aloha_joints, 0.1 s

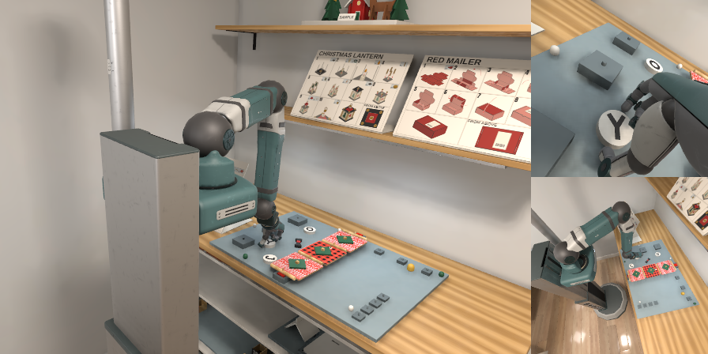R joints -20 73 113 -46 25, 488 189 898, 0 27 -96, 100 2 0, 38, tips 14 11 114, 15 84 115, 6 43 73. Torso joints 905. Base. Camera -484 -718 1582, 68 66 -30, 71 -70 5
[-0.356, 1.275, 1.969, -0.795, 0.431, 0.39, 0.014, 0.011, 0.114, 0.015, 0.084, 0.115, 0.006, 0.043, 0.073, 0.905, 0.000, 0.000, 0.000]

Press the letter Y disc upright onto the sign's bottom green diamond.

[-0.365, 1.247, 1.963, -0.731, 0.211, 0.40, 0.015, 0.010, 0.114, 0.015, 0.084, 0.115, 0.006, 0.043, 0.074, 0.905, 0.000, 0.000, 0.000]
